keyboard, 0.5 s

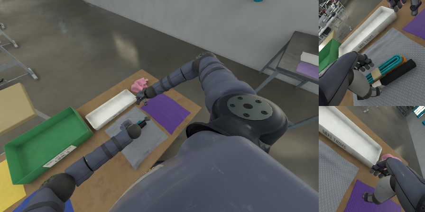R -134 667 485, -2 100 2, -74 -2 67, 55, tips 14 12 124, 21 82 126, 4 82 125, -13 82 122, -27 85 109. L -189 695 276, -1 100 1, 69 2 -72, 58, tips 15 -10 124, 21 -83 125, 4 -83 125, -13 -84 121, -28 -86 109. Base. Head -40 56. Camera 750, 0 83 56, 100 0 0

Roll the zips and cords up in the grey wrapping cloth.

R> a33 f7 s10 L> a70 r17 s3 q3 thumb 0 -1 0 ring 0 1 0 little 0 1 0
